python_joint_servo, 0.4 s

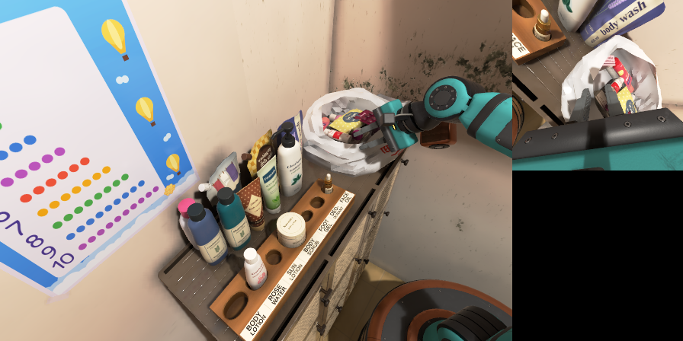R joints 26 -28 119 28 51 71, 500 -127 113, 71 5 -70, 68 -32 66, 27. Camera 306 447 601, 52 -48 -71, -76 -64 -13
arm.servo_j([0.459, -0.483, 2.076, 0.486, 0.891, 1.237])
arm.gripper.move(0.027)

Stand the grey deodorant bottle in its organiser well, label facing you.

arm.servo_j([0.472, -0.357, 1.913, 0.293, 1.178, 1.832])
arm.gripper.move(0.023)
